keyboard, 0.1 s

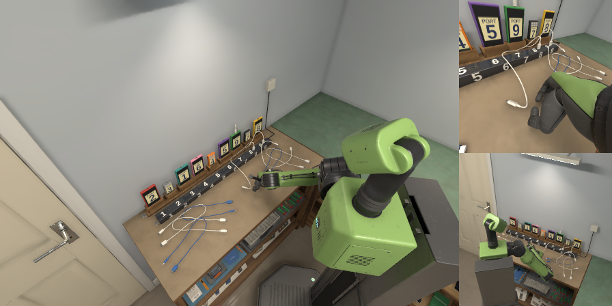R 104 1011 739, -36 93 0, 29 11 95, 6, tips 18 32 107, 18 62 108, 6 44 74, -10 40 66. Base. Camera 1041, -2 72 70, 100 3 0

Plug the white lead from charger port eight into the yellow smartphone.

> a12 f7 w2 k2 e2
